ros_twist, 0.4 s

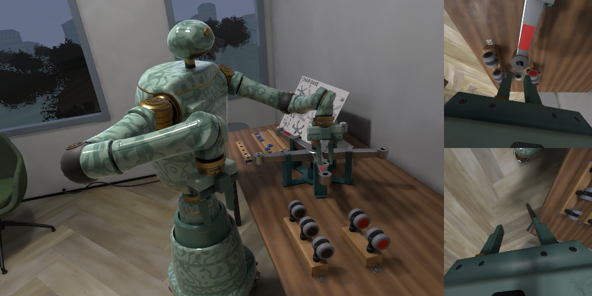R 370 -442 299, 0 0 -100, 42 91 0, 63. L 549 9 220, 10 -36 -93, 97 26 0, 25. Base. Camera 684 -954 737, -44 80 -41, 90 42 -13

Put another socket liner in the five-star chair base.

right_twist: {linear: {x: 0.000, y: 0.000, z: 0.000}, angular: {x: 0.00, y: 0.00, z: 0.00}}
right_gripper: {position: 0.063}
left_twist: {linear: {x: 0.001, y: -0.002, z: -0.024}, angular: {x: 0.00, y: 0.00, z: 0.00}}
left_gripper: {position: 0.000}
cmd_vel: {linear: {x: 0.000, y: 0.000}, angular: {z: 0.000}}
